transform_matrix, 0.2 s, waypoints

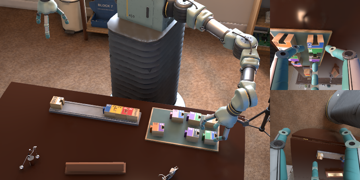R 411 -320 268, 0 0 -100, 0 100 0, 142, tips 0 -82 147, 71 41 147, -71 41 147. L 454 574 72, 15 -38 -91, 63 75 -21, 66, tips 0 41 146, 36 -21 146, -35 -20 146. Base. Camera 1451 795 1238, -62 -38 -69, -52 85 0
right matrix: -1.000 0.000 -0.002 0.411 0.000 1.000 0.000 -0.320 0.002 0.000 -1.000 0.268; gripper: 0.142; thumb: 0.000 -0.082 0.147; index: 0.071 0.041 0.147; middle: -0.071 0.041 0.147
left matrix: -0.762 0.630 0.151 0.454 0.545 0.749 -0.378 0.574 -0.351 -0.206 -0.913 0.072; gripper: 0.066; thumb: 0.000 0.041 0.146; index: 0.036 -0.021 0.146; middle: -0.035 -0.020 0.146
base: 0.000 0.000 0.000

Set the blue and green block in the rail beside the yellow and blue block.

right matrix: -1.000 0.000 -0.001 0.411 0.000 1.000 0.001 -0.320 0.001 0.001 -1.000 0.268
left matrix: -0.760 0.633 0.150 0.456 0.547 0.747 -0.378 0.570 -0.351 -0.205 -0.914 0.050; gripper: 0.053; thumb: 0.000 0.036 0.146; index: 0.030 -0.017 0.146; middle: -0.030 -0.017 0.146
